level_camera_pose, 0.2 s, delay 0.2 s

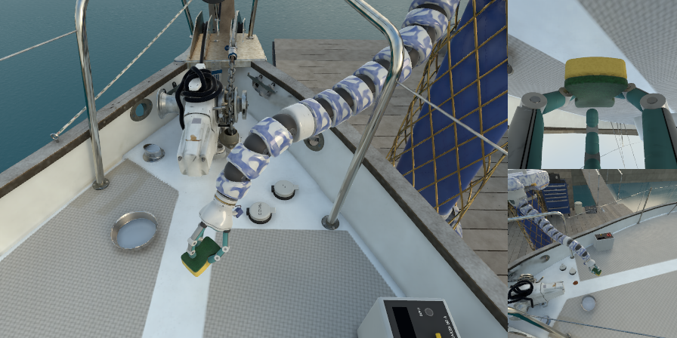R -141 741 446, -43 78 -45, 35 -31 -88, 42, tips 0 -28 147, 28 20 148, -21 12 146. Camera 1497, 0 70 71, 100 0 0
R465685361457578455535469412042t500500500i500500500m500500500

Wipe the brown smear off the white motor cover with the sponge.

R462671380448580470519476405026t500504499i496494498
